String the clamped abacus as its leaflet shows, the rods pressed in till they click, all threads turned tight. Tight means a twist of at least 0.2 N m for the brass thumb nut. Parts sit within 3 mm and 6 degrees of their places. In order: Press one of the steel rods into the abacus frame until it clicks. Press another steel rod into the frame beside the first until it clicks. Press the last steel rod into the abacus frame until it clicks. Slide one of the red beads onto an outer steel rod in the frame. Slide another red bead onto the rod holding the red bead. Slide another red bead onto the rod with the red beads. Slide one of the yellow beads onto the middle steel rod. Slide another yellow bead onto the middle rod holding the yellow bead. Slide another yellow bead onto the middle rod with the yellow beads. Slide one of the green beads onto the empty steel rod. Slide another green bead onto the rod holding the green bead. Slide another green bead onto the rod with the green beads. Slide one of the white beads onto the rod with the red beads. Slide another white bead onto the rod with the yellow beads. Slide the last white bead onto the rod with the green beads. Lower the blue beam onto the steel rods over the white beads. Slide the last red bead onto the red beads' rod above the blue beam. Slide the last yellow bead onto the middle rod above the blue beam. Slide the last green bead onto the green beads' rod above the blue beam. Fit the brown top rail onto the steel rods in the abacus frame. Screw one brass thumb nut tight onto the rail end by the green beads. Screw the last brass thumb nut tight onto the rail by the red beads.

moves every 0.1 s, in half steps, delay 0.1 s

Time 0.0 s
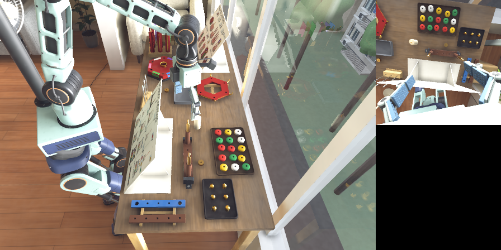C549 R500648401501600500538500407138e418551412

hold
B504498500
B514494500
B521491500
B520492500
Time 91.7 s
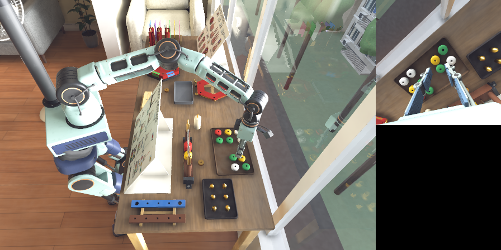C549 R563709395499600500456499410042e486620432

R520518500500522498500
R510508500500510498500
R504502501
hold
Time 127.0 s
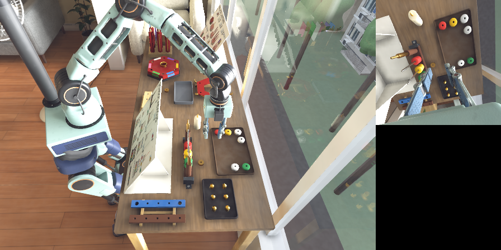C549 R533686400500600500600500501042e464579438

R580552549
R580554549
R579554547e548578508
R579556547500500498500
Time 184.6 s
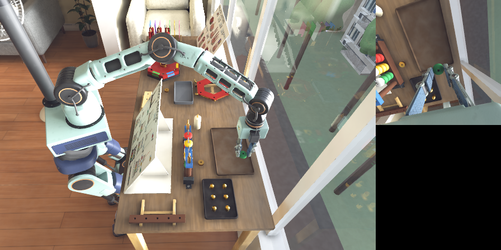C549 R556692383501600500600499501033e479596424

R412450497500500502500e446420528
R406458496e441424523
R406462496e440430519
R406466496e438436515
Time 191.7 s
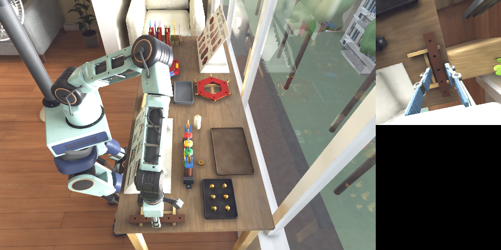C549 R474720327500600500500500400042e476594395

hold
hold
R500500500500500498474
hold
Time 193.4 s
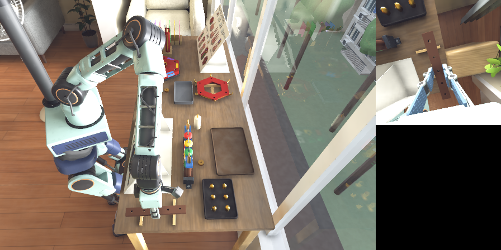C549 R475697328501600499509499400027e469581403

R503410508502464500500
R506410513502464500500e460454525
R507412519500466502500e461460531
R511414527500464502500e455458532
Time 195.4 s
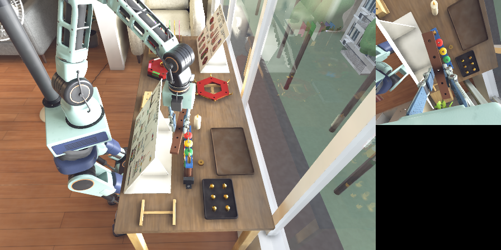C549 R495662388500600501599500486027e428554430

R509552527500476500500
R504534511500486498500
R501514504502494498500
hold
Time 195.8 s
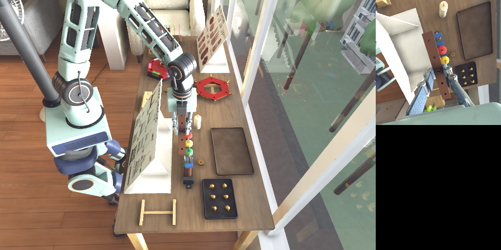C549 R497672393501600500600499501027e433556433

R500500500500500500500
hold
hold
hold
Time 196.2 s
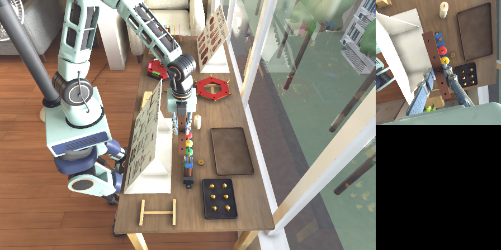C549 R497672393501600501600499501027e433556433

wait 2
R518502501
R533504502
R535512502
R525520502
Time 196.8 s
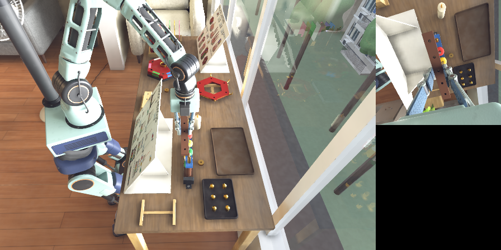C549 R500673393501600501600499501027e437558434

R512520500
R504518499
R498518500e512508508
R500518500
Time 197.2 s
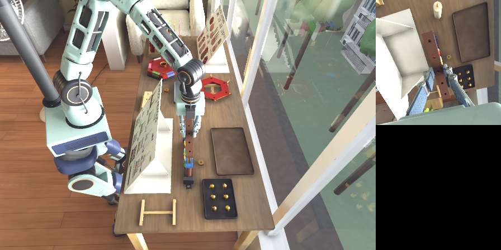C549 R504677393501600501600499501027e442561435

R500516500
R498516500
R500514500
R500510500
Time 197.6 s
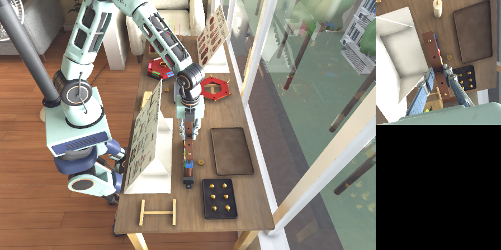C549 R503681393501600501600499501027e444562436

R500504500
hold
hold
R500500500500500500517
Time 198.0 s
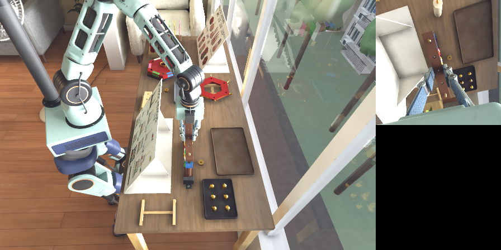C549 R504682393501600501600499501027e445563436

hold
hold
hold
hold
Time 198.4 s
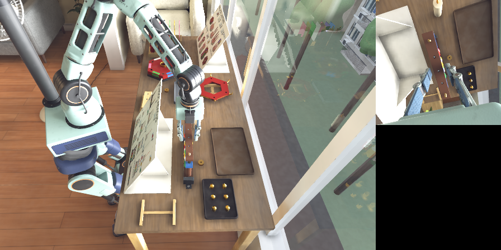C549 R504682393501600501600499501045e445563436

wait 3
R502486500498506502500
R504470499496512503497
R508456501492520503500
R518454499489528506495
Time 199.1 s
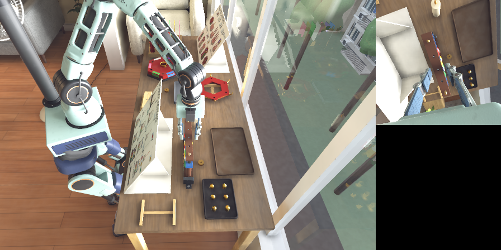C549 R504678393499600499600501495042e443562438

R534472498489532508500
R546496498489532508500e553550535
R548520496489532508500e563562535
R540540497489532506500
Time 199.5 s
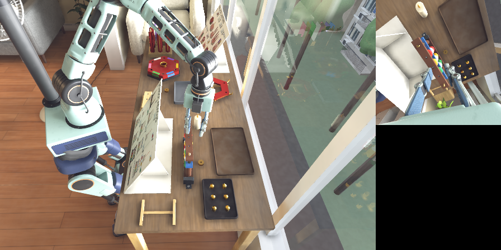C549 R512673393492599491596505471039e452572445

R532550498489532506500
R528554497489532506500
R524556498489532506500
R518556499489532506500
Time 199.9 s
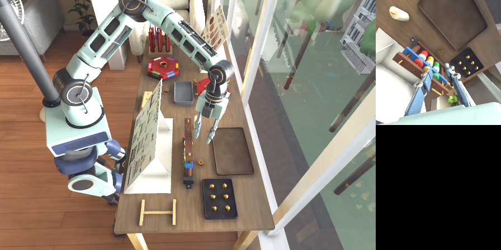C549 R519684392484598486585507448039e464586449

R514556500489532506500e543568513
R512558498489532506500e540570509
R510560498489532506500e537568502
R508560499489532506500e534566496
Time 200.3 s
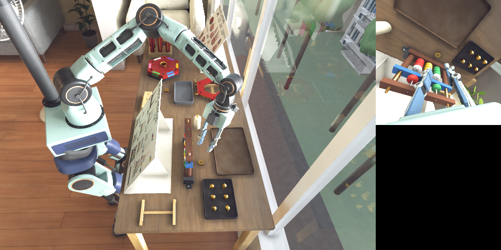C549 R522695392475595483571506430039e472598450

R506558499489532506500e531564492
R504558501491532506500e527562491
R502554500491530506500
R500544500492524503500
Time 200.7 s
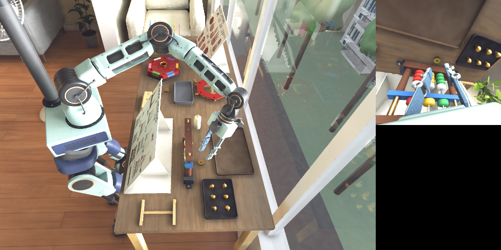C549 R524708392466592483551503414039e479613449

R500530500494516501500
R500514500
R500504500500502500500
hold
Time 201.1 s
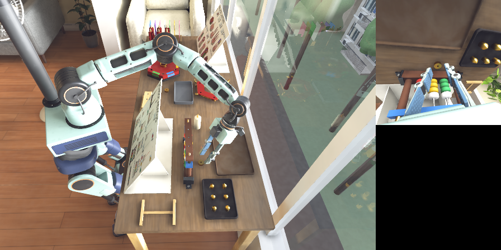C549 R524715392461591483539500408039e482620447

hold
hold
hold
R496510499
R489520498
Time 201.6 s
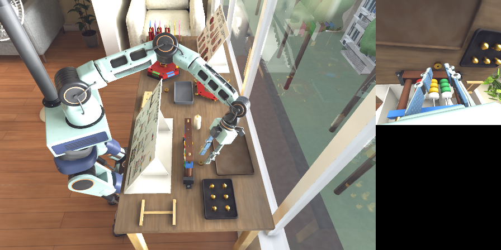C549 R523716392462591484539500408039e482620447

R483532495
R485534495
R489526496
R495512497
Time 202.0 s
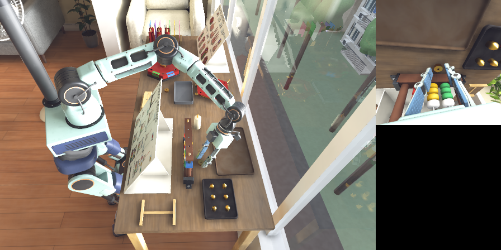C549 R520722391461591484539500408039e482622447

R498504498
hold
hold
R500500500500500500475
hold
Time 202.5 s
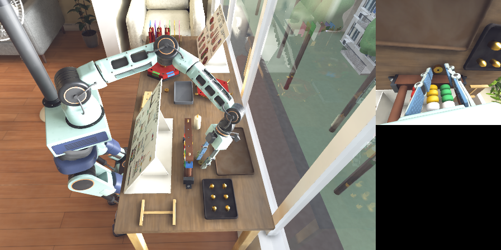C549 R520723391461591484539500408039e482622447

hold
hold
hold
hold
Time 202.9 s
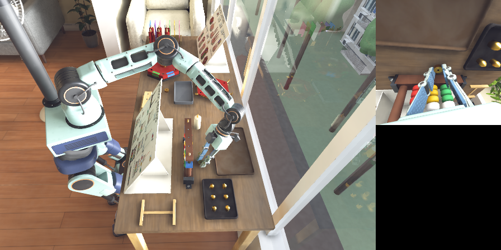C549 R520723390461591484539500408024e482622447

hold
hold
R500482500e497498507
R500458500
R500428502
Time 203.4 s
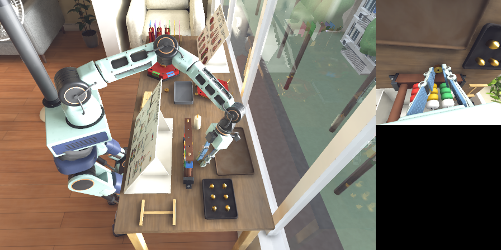C549 R520720390461591484539500408024e482622448

R500406498
R495398493e482444501
R492394487e482446499
R487398482e481446495
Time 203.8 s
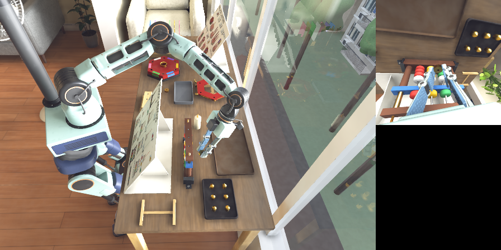C549 R519699389462591484539500408024e478610449

R483398473e480446489
R473410460e481450485
R464418447e482452481
R464444447e489466482
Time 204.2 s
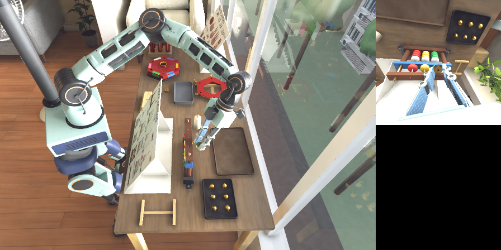C549 R513676381462591484539500408024e472595446

R470468457e493478485
R483486473e499492492
R492496487
R497500496
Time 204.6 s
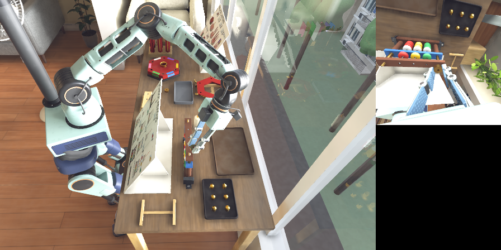C549 R508672374462591484539500408024e472592444

hold
hold
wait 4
R491500495504500501500
R480502491506502501500
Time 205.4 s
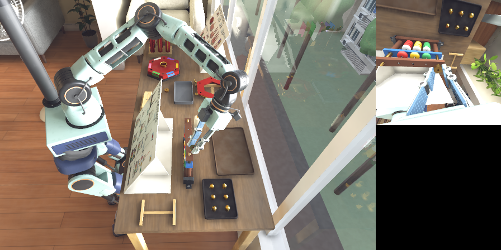C549 R508672374461591484539500408024e472593444

R482508491
R491514495
R498516498
R498516500
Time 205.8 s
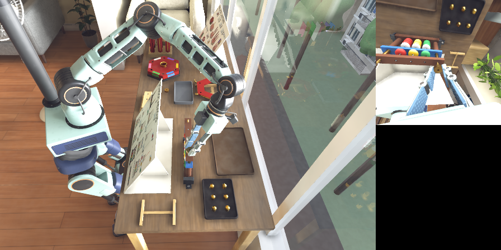C549 R505674373461591487538503408024e472592442

R498514500
R500512500
R500508500
hold
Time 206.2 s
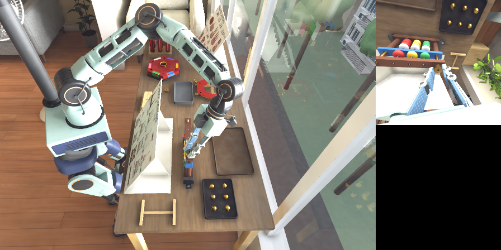C549 R505677372461591486538503408024e472593443

hold
R500500500
hold
hold
hold
R500500500500500500512
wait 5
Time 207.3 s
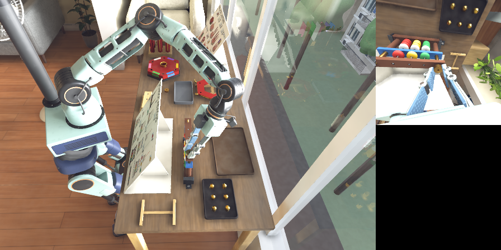C549 R505677372461591486538503408025e472593442

hold
hold
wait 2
R500502500504500497500
R500502500506500487500
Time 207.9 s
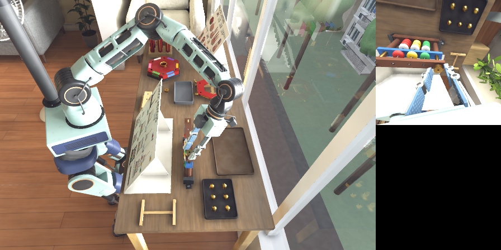C549 R505677373461591487538503408036e472593442

R498500498508500476500
R496498501509500472500
R498500498509500472500
R498500498510500474500
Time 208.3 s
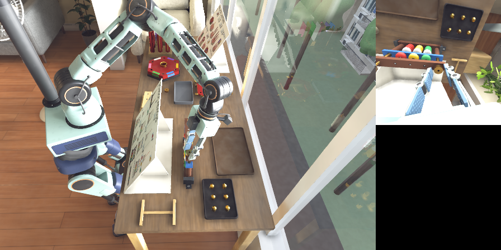C549 R504677372478597493539502408036e467584441

R498498498510500474500e467458488
R498498498510500474500
R500500500508484478500
R500500500506444489500
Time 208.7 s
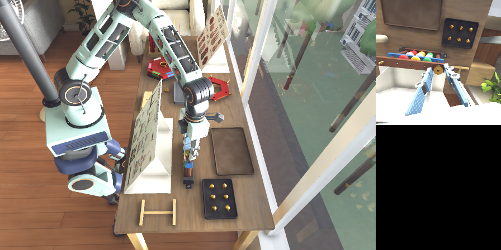C549 R504677372499600500543501410036e457572437

R500500500502410498500e476472468
R500500500500398500500
R500500500500398500500e482478467
R500500498500396500500
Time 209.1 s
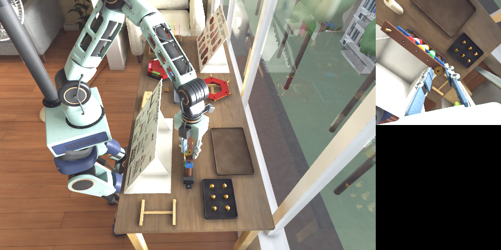C549 R504677372500600501588500453036e453568431

R500500500500398500500e484482468
R500500500502398500500
R500500502502416500500
R500500500500454498500
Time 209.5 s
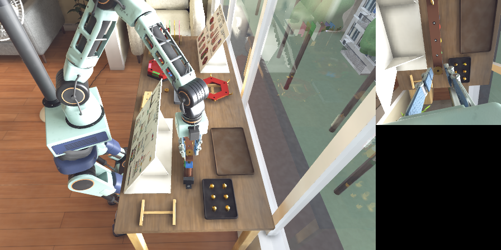C549 R504677372500600501594499533036e449563422

R500500500500486500500
hold
R500500500500500500477
hold
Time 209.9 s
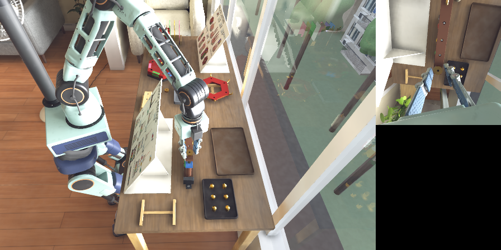C549 R504677372500600501592499539036e448562421

hold
hold
hold
hold
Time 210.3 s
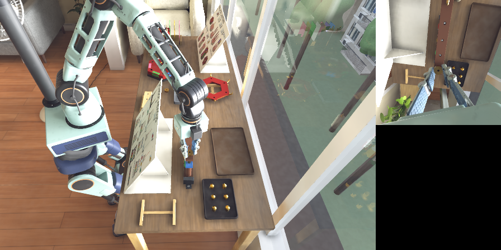C549 R504677372500600501592499540024e448562422

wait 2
R502500500500546500500e510510521
R502500500500592500500
R502500500498606500500
R502500500500608500500e521520539
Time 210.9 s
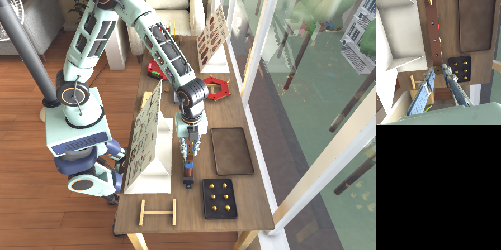C549 R504677372501600501600499496024e451565427

R502500500500610500500
R502500500498608502500
R502500500498608500500e523530539
R502498500500608500500
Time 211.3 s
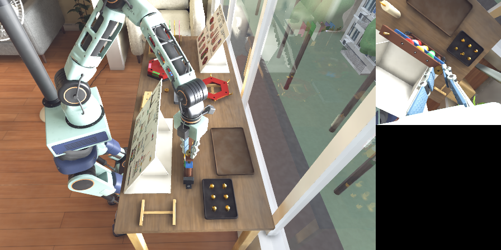C549 R504677372501600501572500431024e454568433

R502498500500608500500e525538538
R502498500500608500500
R502498500500610502500
R502498500500608500500e526542532
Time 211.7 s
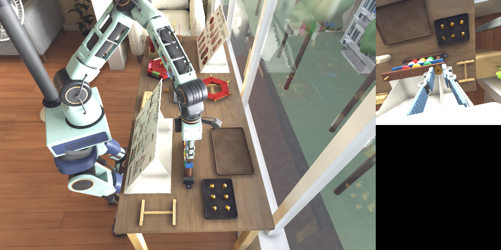C549 R504678372501600501498501400024e459576441

R502498500500608500500
R502498500498608500500e523542526
R502498500500610500500
R502498500500608500500e522544522
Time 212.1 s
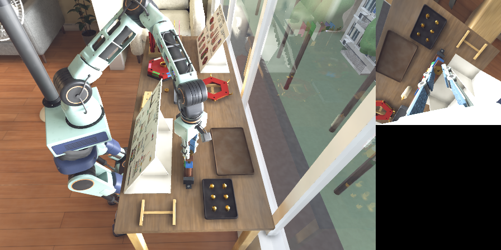C549 R504678372501600501419501442024e465587448

R502498500498608500500
R502498500498610500500e520544519
R502498500500610500500
R502498500500608500500e517542513
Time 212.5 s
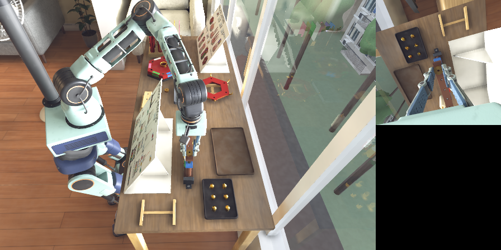C549 R504678372501600501400501510024e469594452

R502498500500606500500
R502498500500608500500e516540507
R502498500500610500500
R502498500500608500500e513536506
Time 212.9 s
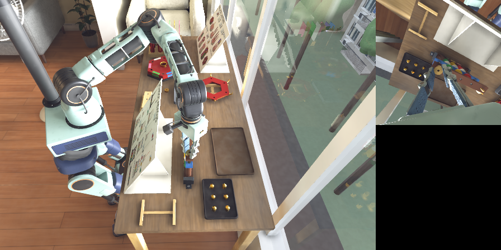C549 R504678372501600501440500580024e472603454

R502498500500608500500
R502498500500610500500e513534502
R500498500500610500500
R500498500500608500500e510532500
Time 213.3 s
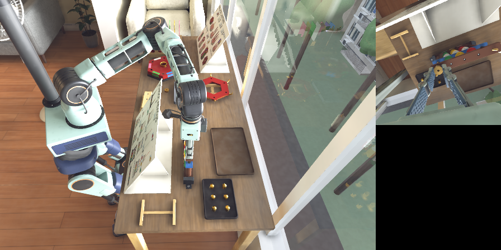C549 R504678372501600501528499596024e475612456

R500498500500608500500
R500498500500602500511e508528501
R500498500500562500500
R500498500500522502500
